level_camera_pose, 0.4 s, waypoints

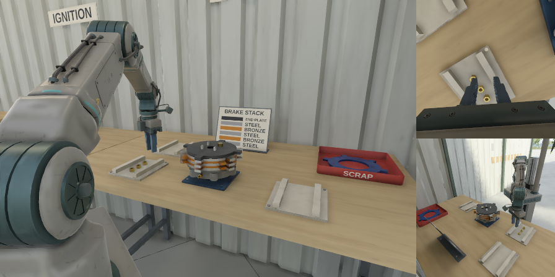R -230 285 908, 0 100 0, 64 0 -77, 30. Base. Camera 370, 0 27 96, 100 2 0
R442571477500600500564500423030 B500500500

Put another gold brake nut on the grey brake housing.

R433577481499600501590501457030
